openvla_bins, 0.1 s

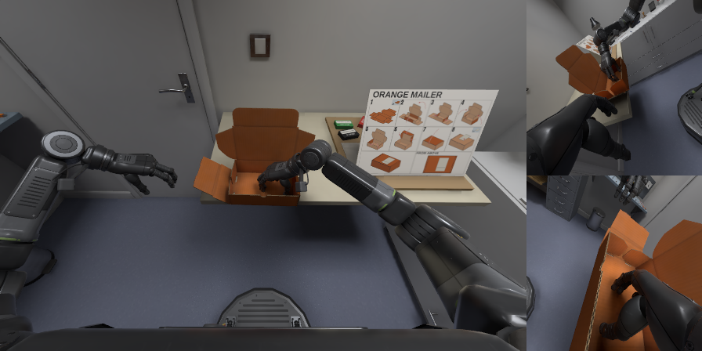R 40 54 670, -1 64 77, -95 -24 19, 64, tips 15 7 124, 23 86 125, 6 86 125, -10 41 65, -22 39 59. L -323 35 576, 18 61 77, -95 31 -3, 70, tips 15 -4 127, 24 -87 125, 6 -92 125, -9 -40 66, -22 -39 60. Base. Camera 1445, 0 -64 -77

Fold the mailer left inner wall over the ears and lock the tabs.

128 128 128 128 128 128 166 128 128 128 128 128 128 128 128 128 128 128 128 128 128 128 133 129 131 131 140 122 159 128 127 128 128 131 128 128 131 128 128 128 128 128 128 128 128 128 128
